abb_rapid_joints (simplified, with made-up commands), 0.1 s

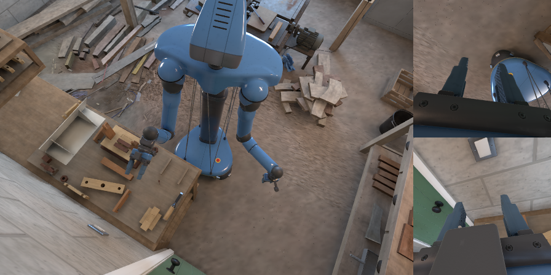R joints 6 20 140 -2 -86 10, 592 -271 1255, 96 -12 -27, -17 -97 -16, 60. L joints 50 2 98 0 -101 144, 320 502 796, 1 0 -100, 24 -97 0, 45. Torso joints 692. Base. Camera 811 96 2443, -39 -5 -92, -24 97 5
T_ROB_R: MoveAbsJ [5.5,20.2,140.4,-1.5,-86.0,9.9], v10, fine, tool0;
T_ROB_R: g_MoveTo 59.8;
T_ROB_L: MoveAbsJ [50.2,2.5,98.5,0.3,-100.6,143.7], v10, fine, tool0;
T_ROB_L: g_MoveTo 45.4;
Set_torso [691.9];
Set_base [0.0,0.0,0.0];

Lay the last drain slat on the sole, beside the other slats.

Set_base [-18.8,-46.7,0.1];
